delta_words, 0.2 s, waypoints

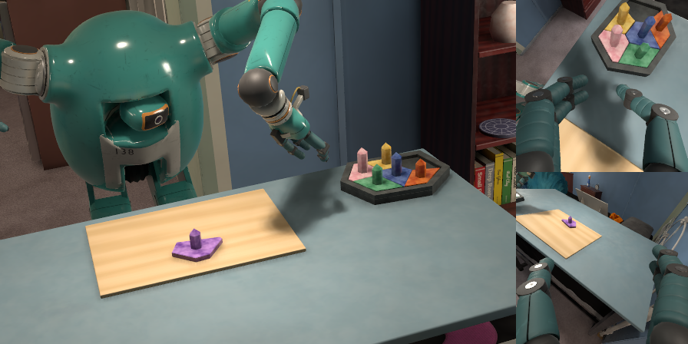R -637 573 1533, 68 31 -67, -60 -31 -74, 126, tips 0 -75 146, 12 74 147, -12 74 147. L 53 685 1530, 41 79 45, 72 2 -70, 37, tips 0 28 146, 12 -27 147, -12 -26 146. Base. Camera 799, -4 43 90, 100 9 0

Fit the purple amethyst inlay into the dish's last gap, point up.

R right 0i500500500m500500500 L left 40 up 1 near 25 cw 14 close 1t500500500i500500500m500500500 B500500500
